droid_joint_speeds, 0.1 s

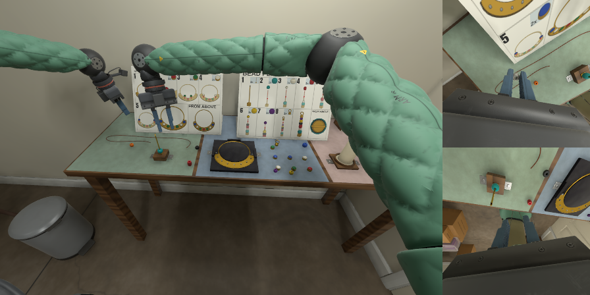R joints 103 -1 -95 88 -60 96 -123, 607 268 156, -29 -17 -94, 51 -86 0, 30. L joints -33 122 20 103 118 -56 -20, 751 516 122, 16 -14 -98, -66 -75 0, 14. Torso joints 501. Head 7 41. Camera 145 18 488, 75 9 -66, 12 -99 1

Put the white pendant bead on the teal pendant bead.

[0.04, 0.49, -0.07, 0.58, -0.13, -0.25, 0.25, 0.73, 0.55, 0.28, -0.45, 0.58, -0.16, 0.26, 1.69, 0.92, -0.002, 0.00, 0.00]
